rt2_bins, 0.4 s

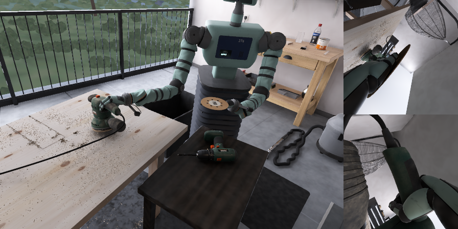R 524 -653 908, 33 -80 -50, 52 -29 80, 0, tips 21 32 101, 17 40 102, 5 35 99. L 485 -125 1019, 14 -43 89, -31 84 45, 25, tips 46 -87 63, 23 -121 81, 3 -129 86. Camera 1412 -335 1434, -86 1 -51, -3 100 7

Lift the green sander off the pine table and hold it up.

0 129 148 171 116 135 134 255 126 128 128 128 128 128 128 128 128 128 128 128 128 128 128 177 128 128 128 128 128 128 128 128 128
